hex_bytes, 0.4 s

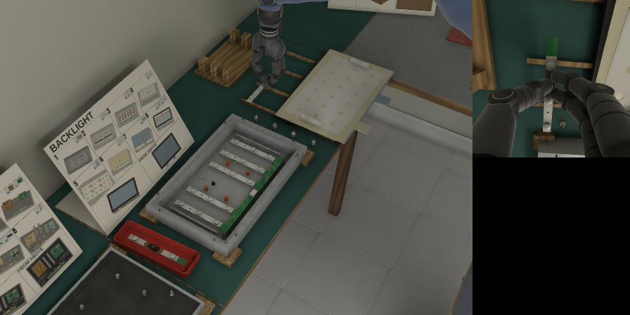R 104 1236 1500, 0 100 1, 85 1 -52, 0, tips 0 -9 176, 15 8 178, -15 8 178. Base. Camera 1304, 0 74 68, 100 0 0

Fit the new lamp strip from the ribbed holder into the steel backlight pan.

72EAF96417EA7F18D4FFF800800800800800800800800800800801801
